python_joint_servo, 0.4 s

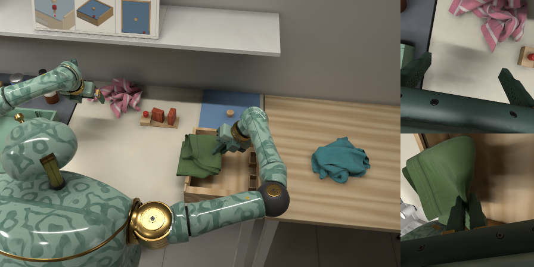R joints 114 72 -100 92 154 -98 40, 505 -351 109, -6 53 -85, 10 -84 -53, 8. L joints 102 33 -74 99 106 -118 105, 616 154 163, 42 3 -91, 7 -100 0, 110. Torso joints 202. Base. Camera -340 -425 1213, 64 10 -77, 18 -98 2
right.servo_j([1.986, 1.254, -1.750, 1.601, 2.686, -1.707, 0.697])
right.gripper.move(0.008)
left.servo_j([1.788, 0.580, -1.286, 1.733, 1.858, -2.055, 1.835])
left.gripper.move(0.110)
torso.move(0.202)
base.move(0.000, 0.000, 0.000)

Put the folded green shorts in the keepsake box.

right.servo_j([1.946, 1.263, -1.751, 1.531, 2.674, -1.727, 0.623])
right.gripper.move(0.005)
